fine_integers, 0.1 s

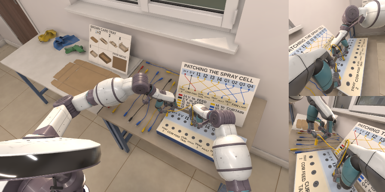R 726 -101 85, -12 25 -96, 71 70 10, 0, tips 24 47 134, 28 66 136, 9 55 79. L 676 29 151, -15 -12 -98, -71 71 2, 0, tips 25 -46 134, 28 -65 136, 9 -56 79. Base. Camera 165 -299 1084, 46 43 -78, 54 -83 -14
72630,-10084,8529,-11023,-27014,-2805,0,2446,4655,13386,2755,6564,13633,882,5515,7869,67626,2918,15062,11350,-27313,811,0,2462,-4556,13370,2768,-6502,13593,875,-5627,7874,0,0,0

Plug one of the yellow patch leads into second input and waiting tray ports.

72603,-10102,8199,-11026,-26997,-2771,0,2474,5149,13147,2852,6002,13360,882,5517,7859,67658,2885,15054,11347,-27313,803,27,2441,-5047,13156,2873,-5958,13243,876,-5638,7879,-18,2,-3
